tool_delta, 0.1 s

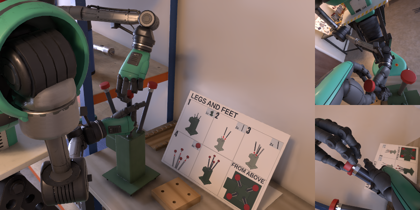R -69 577 1062, 35 -23 91, 94 9 -34, 0, tips 64 97 78, 22 44 57, 5 45 53, -12 44 53, -28 41 60. L -80 506 996, -3 98 21, 39 -18 90, 35, tips 14 -22 124, 24 -72 126, 6 -71 125, -10 -40 60, -22 -40 55. Base. Camera 897, 1 48 88, 100 -1 0

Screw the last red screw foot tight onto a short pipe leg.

R498498499499497500500t501498502i500502499m500502499r500502498l500500499 L502499499501500439499t500500500i500501500m500501500r500501502l501501503 B500500500
